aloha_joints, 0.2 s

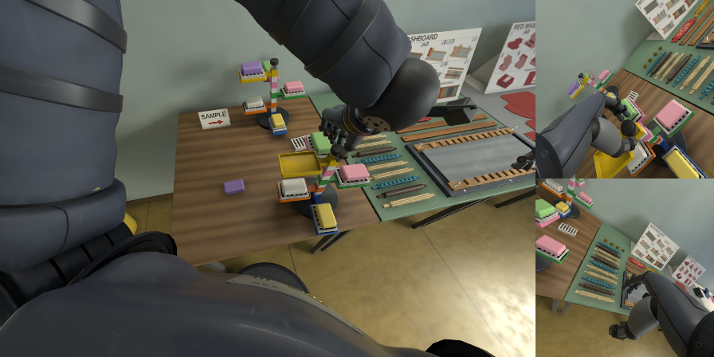R joints 38 103 -22 119 100 -62 11, 429 -401 1100, 0 -1 -100, 97 25 0, 70, tips 15 4 125, 23 89 126, 6 89 125, -10 40 66, -22 39 60. L joints 137 1 -116 112 93 -70 118, 439 -48 1063, 0 0 -100, -98 -22 0, 38, tips 15 -20 124, 24 -73 125, 7 -73 125, -10 -40 66, -22 -39 59. Torso joints 678. Base. Head 18 57. Camera 116 21 1376, 51 17 -84, 31 -95 0
[2.390, 0.013, -2.023, 1.950, 1.626, -1.214, 2.053, 0.39, 0.015, -0.020, 0.124, 0.024, -0.073, 0.125, 0.007, -0.073, 0.125, -0.010, -0.040, 0.066, -0.022, -0.039, 0.059, 0.658, 1.792, -0.388, 2.084, 1.745, -1.087, 0.185, 0.73, 0.015, 0.004, 0.125, 0.023, 0.089, 0.126, 0.006, 0.089, 0.125, -0.010, 0.040, 0.066, -0.022, 0.039, 0.060, 0.678, 0.000, 0.000, 0.000, 0.314, 1.001]

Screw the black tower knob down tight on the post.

[2.245, -0.074, -1.926, 1.765, 1.742, -1.575, 2.372, 0.40, 0.015, -0.020, 0.124, 0.024, -0.073, 0.125, 0.007, -0.073, 0.125, -0.010, -0.040, 0.065, -0.022, -0.039, 0.059, 0.650, 1.781, -0.379, 2.084, 1.734, -1.092, 0.192, 0.73, 0.015, 0.004, 0.125, 0.023, 0.089, 0.126, 0.006, 0.088, 0.125, -0.010, 0.041, 0.066, -0.021, 0.039, 0.060, 0.680, 0.000, 0.000, 0.000, 0.314, 1.001]
